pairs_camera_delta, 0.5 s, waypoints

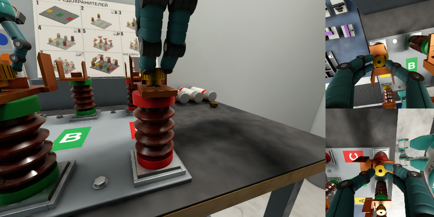R -11 -58 148, -1 95 32, 33 30 -89, 19, tips 0 -19 145, 12 17 146, -12 18 147. L -361 -101 293, 1 96 29, 100 -3 5, 24, tips 0 21 145, 12 -20 147, -12 -20 146. Base. Camera 142, 0 -96 -29

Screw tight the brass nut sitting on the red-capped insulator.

R: position x=-1 y=-1 z=-1 rotation rx=+0.0 ry=-62.2 rz=-20.4 grip=+7 thumb thumb_x=+0 thumb_y=-1 thumb_z=+0 index index_x=+0 index_y=+2 index_z=+0 middle middle_x=+0 middle_y=+1 middle_z=+0 | L: position x=+0 y=+2 z=+1 rotation rx=-0.2 ry=-3.5 rz=-1.1 grip=-21 thumb thumb_x=+0 thumb_y=-9 thumb_z=-2 index index_x=+0 index_y=+7 index_z=-2 middle middle_x=+0 middle_y=+7 middle_z=-2 | base forward=+0 left=+0 turn_left=+0.0
